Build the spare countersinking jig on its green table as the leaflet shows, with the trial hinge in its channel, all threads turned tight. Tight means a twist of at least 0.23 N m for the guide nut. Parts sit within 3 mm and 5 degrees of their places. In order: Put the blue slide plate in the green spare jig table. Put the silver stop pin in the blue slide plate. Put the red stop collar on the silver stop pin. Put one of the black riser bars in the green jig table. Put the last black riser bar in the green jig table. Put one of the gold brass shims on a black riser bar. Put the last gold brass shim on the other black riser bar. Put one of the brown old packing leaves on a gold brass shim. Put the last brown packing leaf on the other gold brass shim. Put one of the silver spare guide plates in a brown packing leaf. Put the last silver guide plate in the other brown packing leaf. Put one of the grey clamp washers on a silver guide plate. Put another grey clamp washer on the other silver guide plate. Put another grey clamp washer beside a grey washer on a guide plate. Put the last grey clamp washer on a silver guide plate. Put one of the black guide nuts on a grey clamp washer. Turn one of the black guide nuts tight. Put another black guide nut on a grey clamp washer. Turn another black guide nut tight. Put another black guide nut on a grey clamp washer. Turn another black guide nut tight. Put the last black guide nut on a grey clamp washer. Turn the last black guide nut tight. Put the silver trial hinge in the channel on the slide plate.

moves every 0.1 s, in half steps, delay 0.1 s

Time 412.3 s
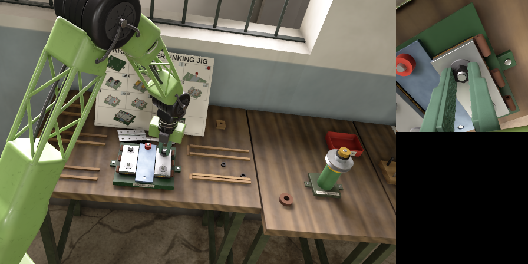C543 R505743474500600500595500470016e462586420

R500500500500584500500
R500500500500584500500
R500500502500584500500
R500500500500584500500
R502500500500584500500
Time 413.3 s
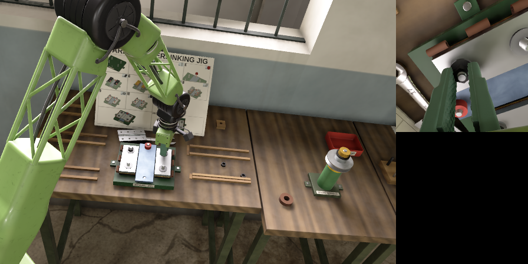C543 R504743474500600500470500404016e462586420

R502500500500584500500
R500500500500584500500
R500500500500584500500
R502500500500584500500
R502500500500584500500
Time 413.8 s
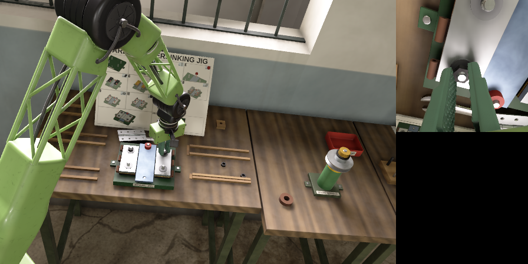C543 R504743474500600500412500453016e462586420

R500500500500584500500
R500500500500584500500
R500500500500584500500
R500500498500580500500
R500500498500554500500
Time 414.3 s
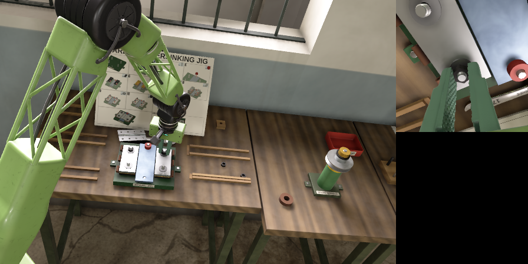C543 R505743474500600500404500528016e463587420

R500500500500524500500
hold
hold
R500500500500498500510
R500500500500498500509
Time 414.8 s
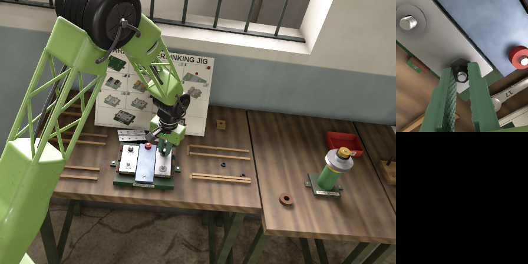C543 R505743474500600500411500545016e463586420

hold
hold
R500500500500498500500
R500500500500472500500
R500500500500440500500
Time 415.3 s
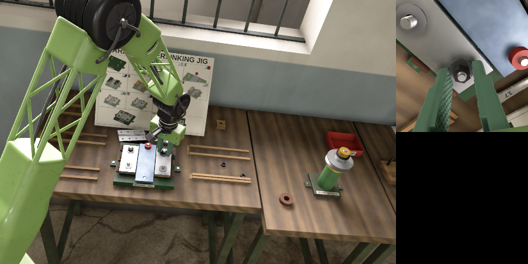C543 R505743474500600500409500542025e463586420

R500500500500422500500
R500500500500416500500
R500500500500416500500
R500500500500416500500
R500500500500416500500
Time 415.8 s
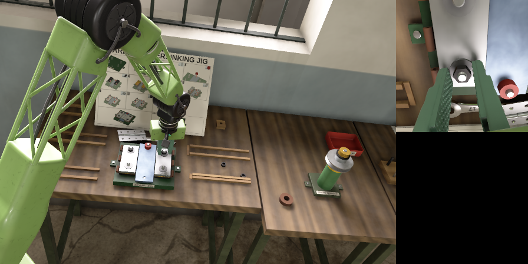C543 R505743474500600500404500471025e463587420

R500500500500416500500
R500500500500416500500
R500500500500416500500
R500500500500416500500
R500500500500416500500
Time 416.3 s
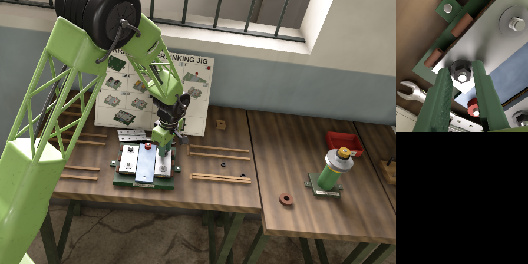C543 R505743474500600500453500412025e462587420

R500500500500416500500
R500500500500416500500
R500500500500416500500
R500500500500418500500
R500500500500418500500
